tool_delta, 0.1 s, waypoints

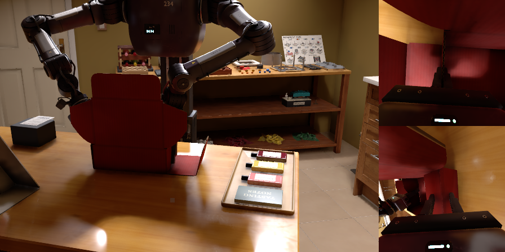R -298 448 1258, 55 77 -34, -78 61 14, 36. L -63 515 1215, -6 94 -34, -98 1 20, 3. Base. Camera 1445, 0 31 95, 100 0 0

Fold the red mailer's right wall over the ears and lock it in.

R495511524447508484492 L496498511501498502497 B500500500
